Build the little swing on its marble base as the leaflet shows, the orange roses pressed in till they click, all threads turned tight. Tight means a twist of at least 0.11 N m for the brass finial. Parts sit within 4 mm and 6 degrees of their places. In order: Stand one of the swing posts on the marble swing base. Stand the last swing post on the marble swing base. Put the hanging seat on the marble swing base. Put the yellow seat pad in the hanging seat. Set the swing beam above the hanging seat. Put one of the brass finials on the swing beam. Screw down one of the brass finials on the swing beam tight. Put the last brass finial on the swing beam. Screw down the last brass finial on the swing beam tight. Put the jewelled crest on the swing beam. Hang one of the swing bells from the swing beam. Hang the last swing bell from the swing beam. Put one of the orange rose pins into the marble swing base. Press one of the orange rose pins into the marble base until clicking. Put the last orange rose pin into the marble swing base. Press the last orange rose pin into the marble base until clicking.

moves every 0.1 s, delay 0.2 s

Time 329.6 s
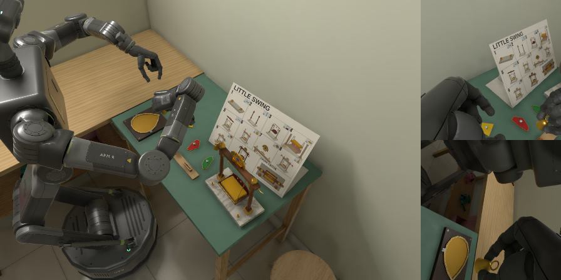C550 R454713465489580559401499484005t515531624i516557625m506545562r490542556l478542551e456691376 L442698495521582447407501464016t515475625i515431625m506457574r490460566l478461559e352682563

R516475478513514503500
R516478478513515503500
R516480479513515503500
R516481479512515503500
R515482479512514502500
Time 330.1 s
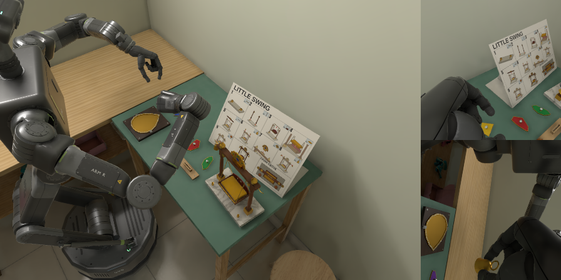C550 R465698454505561579401493512005t515531624i516557625m506545562r490542556l478542551e451693356 L442698494521582447407501464016t515475625i515431625m506457574r490460566l478461559e352682563

R515484479512515502500
R515486480511516502500e481507472
R515488480510516502500
R515490480509517502500
R515491481509517502500
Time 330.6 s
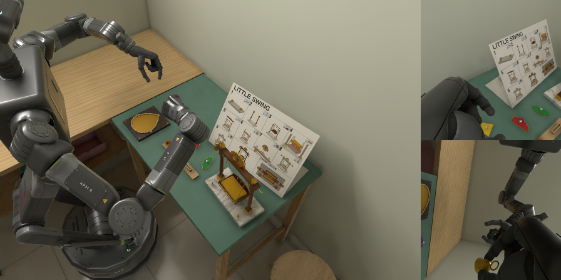C550 R474690443527545585409484537005t515531624i516557625m506545562r490542556l478542551e442695341 L442698494521582447407501464016t515475625i515431625m506457574r490460566l478461559e352682563

R515491481509517502500
R515491481509517502500
R515492481508517502500
R516494481507518502500
R516496482506518503500
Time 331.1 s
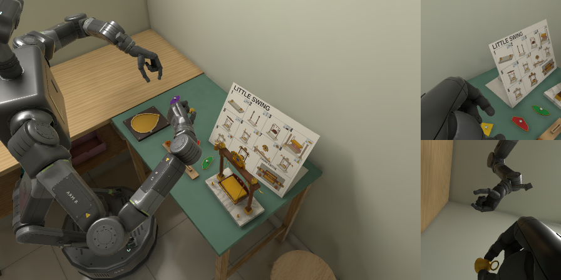C550 R484686433551534579425473561005t515531624i516557625m506545562r490542556l478542551e431694327 L442698494521582447407501464016t515475625i515431625m506457574r490460566l478461559e352682563

R516497482505519503500
R515497482505519503500
R516497482505518503500
R517497482505518504500
R517498482504519505500
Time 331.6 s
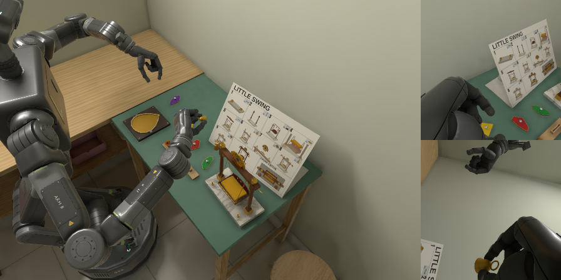C550 R493684423571532562449463577005t515531624i516557625m506545562r490542556l478542551e423690318 L442698494521582447407501464016t515475625i515431625m506457574r490460566l478461559e352682563

R517499483503518505500
R514500486502515504500
R510500490501511503500
R509499492501510503500
R509499492501509503500
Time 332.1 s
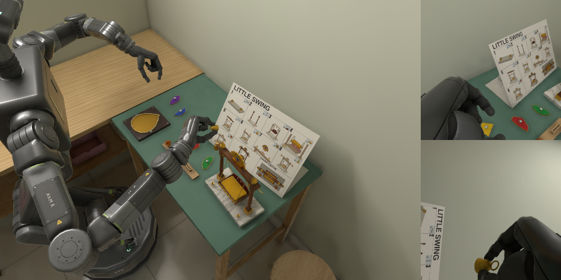C550 R502685414584536541476456586005t515531624i516557625m506545562r490542556l478542551e420678313 L442698494521582447407501464016t515475625i515431625m506457574r490460566l478461559e352682563

R508499491501508503500
R507500492501508503500
R507501492500508503500
R507501492500507503500
R508501492500508503500
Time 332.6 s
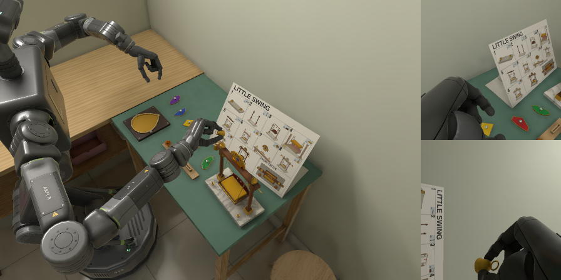C550 R507685409587540529492453588005t515531624i516557625m506545562r490542556l478542551e421668312 L442698494521582447407501464016t515475625i515431625m506457574r490460566l478461559e352682563

R512501488501512505500
R517502484501515508500
R520504481500516510500
R521504481500516511500
R521504480500516511500
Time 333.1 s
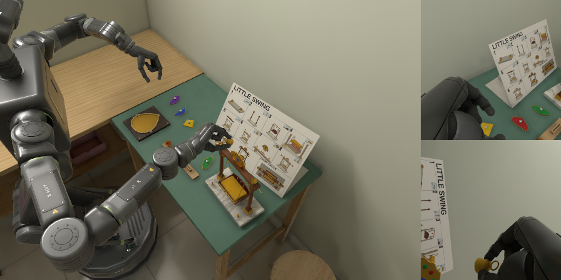C550 R515687401586550509517453587005t515531624i516557625m506545562r490542556l478542551e423666313 L442698494521582447407501464016t515475625i515431625m506457574r490460566l478461559e352682563

R521505481500516512500
R522505480500515513500
R522506479500514514500
R522507478500514514500
R523508479500513515500
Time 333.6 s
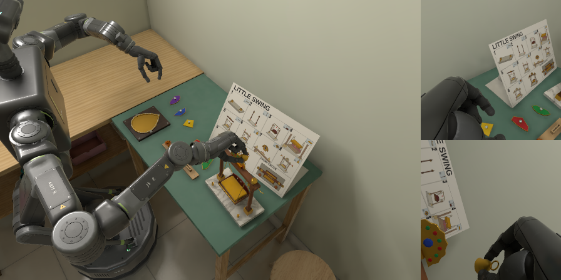C550 R527691389572568487550461577005t515531624i516557625m506545562r490542556l478542551e429665317 L442698494521582447407501464016t515475625i515431625m506457574r490460566l478461559e352682563

R523508479500512515500
R523509478501511515500
R524512477501510516500
R524516477501509517500
R522523479501508516500
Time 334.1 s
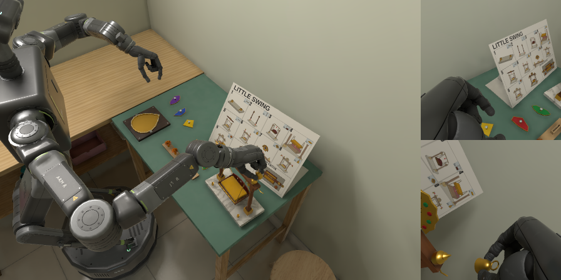C550 R540698376542587474576482562005t515531624i516557625m506545562r490542556l478542551e438664325 L442698494521582447407501464016t515475625i515431625m506457574r490460566l478461559e352682563

R519529482502506514500
R513532488502504512500
R507531495501503509500e511505516
R500527503500502505500
R495519508500501502500
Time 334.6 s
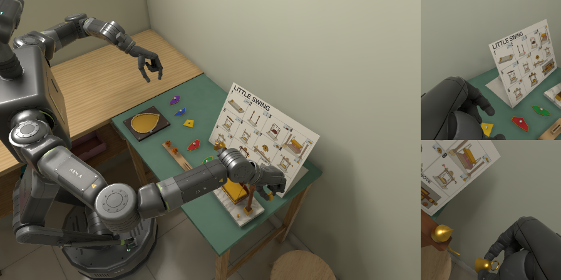C550 R547714369520594473583498555005t515531624i516557625m506545562r490542556l478542551e447666336 L442698494521582447407501464016t515475625i515431625m506457574r490460566l478461559e352682563

R493514509
R493509508
R496504505
R498500502
hold
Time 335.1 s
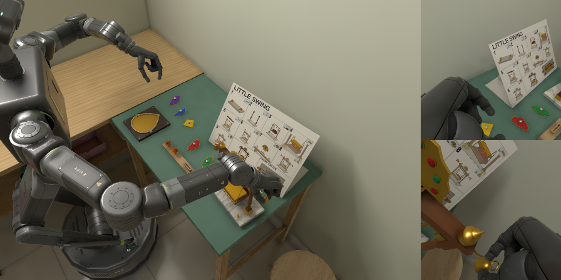C550 R545721373518595473584500555005t515531624i516557625m506545562r490542556l478542551e447668337 L442698494521582447407501464016t515475625i515431625m506457574r490460566l478461559e353682563

hold
hold
hold
R498497501
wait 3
R499499502t502515496i502488496r500501500
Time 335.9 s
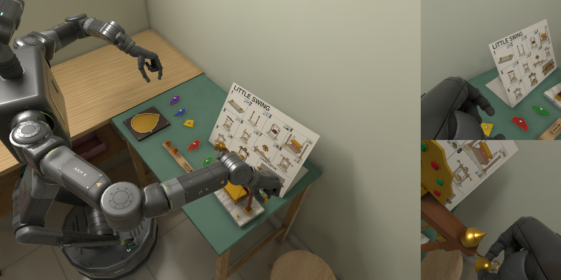C550 R545721373518595473584500555005t515531624i516557625m506545562r490542556l478542551e447668337 L442698494521582447407501464016t515475625i515431625m506457574r490460566l478461559e353682563

R498499503500501500500
R497500504
R496500505
R496500506i502486495
R495500505
R495500505
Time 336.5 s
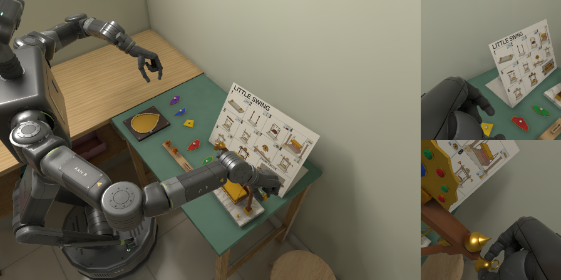C550 R544722375517595473584500554005t516532624i516558626m506545562r490543556l478542551e447668337 L442698494521582447407501464016t515475625i515431625m506457574r490460566l478461559e353682563

R496500504
R496501505
R496502505
R497502504
R497501503
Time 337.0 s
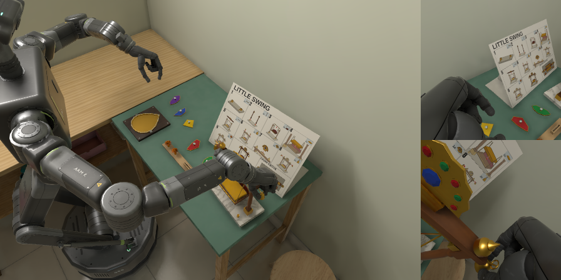C550 R542723377517595473584500554005t516532624i516558626m506545562r490543556l478542551e447669337 L442698494521582447407501464016t515475625i515431625m506457574r490460566l478461559e353682563

R497501503
R497500502
hold
hold
Rt501513496
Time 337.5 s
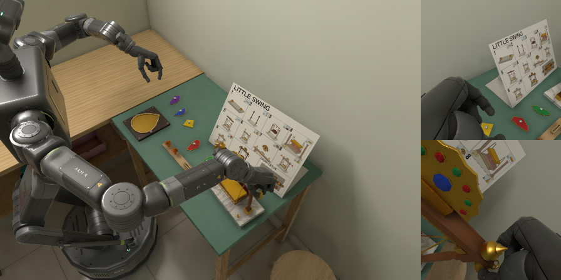C550 R541724378517595473584500554006t516531624i516559626m506545562r490543556l478542551e447669337 L442698494521582447407501464016t515475625i515431625m506457574r490460566l478461559e353682563

Rt501506498i501493498
Rt500499500i500501500
hold
Rt500499500i500502500
Rt500498500i500502500
Rt500497500i499503500
Rt500493500i499509500m500500502r500499504l500500502
Rt500496500m500499507l501498505
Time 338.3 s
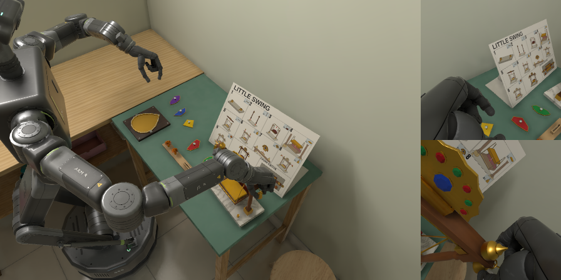C550 R541724378517595473584500554010t516529624i516562626m506545562r490543556l478542551e447669337 L442698494521582447407501464016t515475625i515431625m506457574r490460566l478461559e353682563

Rm500499505r500497504l501497505
Rm500499508r500499505l501498505
Ri500500499r500499505l500500503
Rm500500505r500500504l500500503
Ri500499500
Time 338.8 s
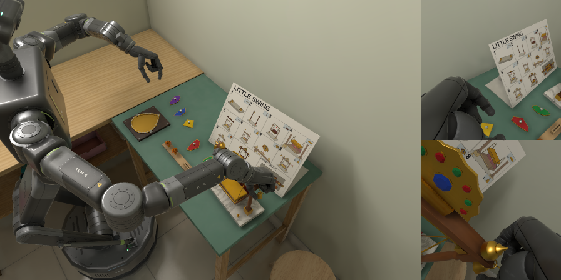C550 R541724378517595473584500554017t516525624i515570626m507543571r490540563l479540557e447669337 L442698494521582447407501464016t515475625i515431625m506457574r490460566l478461559e353682563

Rt499500500m500500502r500500501
Rr500500501
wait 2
R497494502
R496486504
R495476507
R494468509501499499500
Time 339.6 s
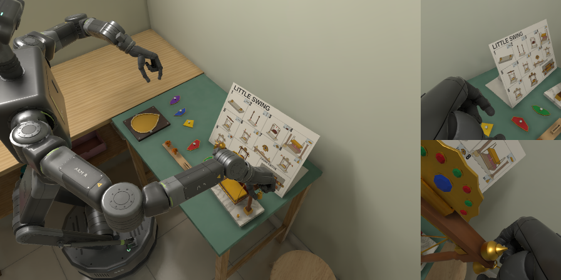C550 R541722379517595473584500554017t515525624i515569626m507543574r490540566l478539559e447668336 L442698494521582447407501464016t515475625i515431625m506457574r490460566l478461559e353682563

R493461512503495499500e496486495
R492457514506490499500
R494466512506491499500
R497485506
R499495502501499500500
